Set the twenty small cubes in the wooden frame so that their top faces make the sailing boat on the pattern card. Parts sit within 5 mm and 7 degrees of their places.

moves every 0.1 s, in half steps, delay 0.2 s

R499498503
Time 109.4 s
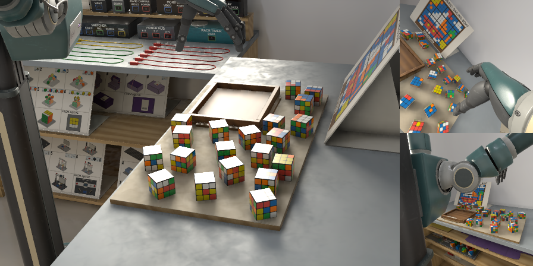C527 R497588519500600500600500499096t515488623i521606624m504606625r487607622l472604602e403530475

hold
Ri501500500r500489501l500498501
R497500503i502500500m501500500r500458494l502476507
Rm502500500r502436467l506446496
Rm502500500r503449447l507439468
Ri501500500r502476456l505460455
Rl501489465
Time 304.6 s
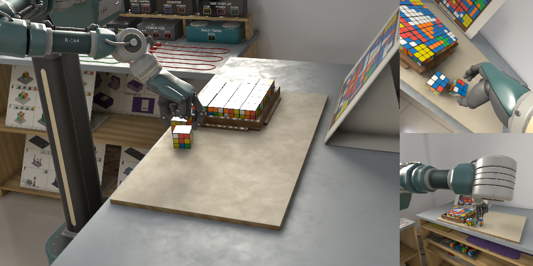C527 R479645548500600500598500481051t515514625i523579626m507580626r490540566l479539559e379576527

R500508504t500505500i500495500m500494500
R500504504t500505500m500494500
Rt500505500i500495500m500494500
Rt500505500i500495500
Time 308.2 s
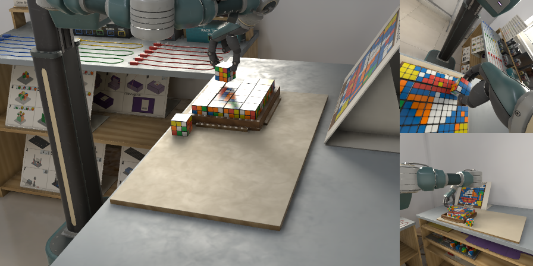C527 R509634614499600501416499555038t515520624i523573625m506573626r490542556l478541551e468581556

R505500513497486499500
hold
R499500503
R499500503500500500500
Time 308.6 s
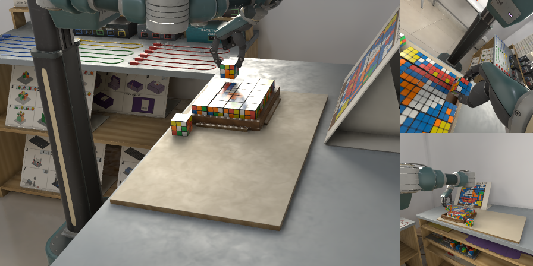C527 R512635620500600500406500534038t515520624i523573625m506573626r490542556l478541551e475581565

hold
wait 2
R498506507502498499500
R498512511504498499500
R497522510
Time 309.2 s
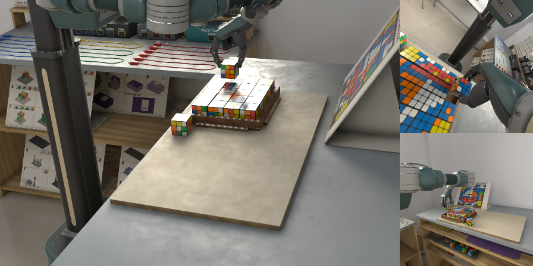C527 R512635620500600500406500534038t515520624i523573625m506573626r490542556l478541551e475581566

R498526505e501508504
R497526499
R497520497500498500500
R497514497
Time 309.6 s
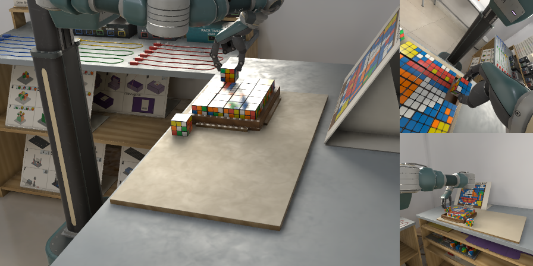C527 R512639621500600502406500533038t515520624i523573625m506573626r490542556l478541551e475583566

R498512501500500500500
R499518503
R499526503
R498526501
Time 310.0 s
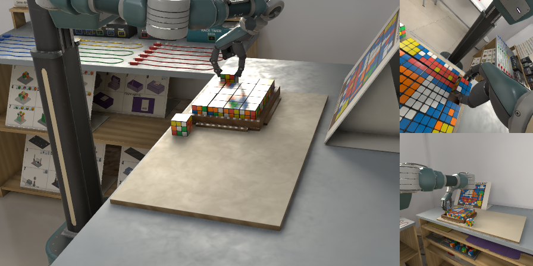C527 R511642620500600502405500532038t515520624i523573625m506573626r490542556l478541551e474585566

R498520501t500509498i500496499m500495498r500501500
Rt500503500i500499500m500498500
Rt500499500i500501500m500501500r500499500
R499500503t500499500i500502500m500502500r500499500
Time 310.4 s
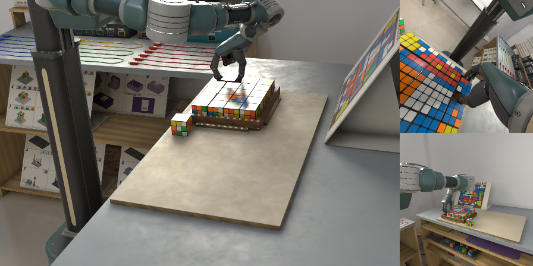C527 R511647620500600502406499533038t515520624i524573625m507573626r490543556l478541551e474588566

Rt500499500i500502500m500502500
Rt500498500i500503500m500503500
Rt500496500i500503500m500504500
Rt500497500i500503500m500504500r500500501l500499501
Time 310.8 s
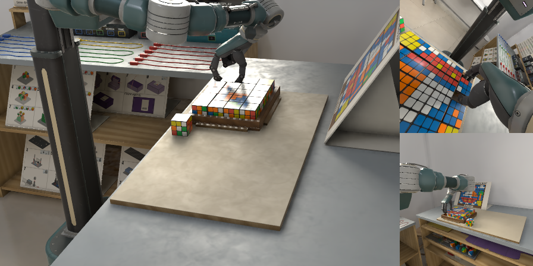C527 R511648620500600502406500533042t515518624i524575625m507575626r490542556l478541551e474588566

Rr500498503l500499504
Rr500499506l500499503
R499498503499500498500
R495494504494500485500l501500502
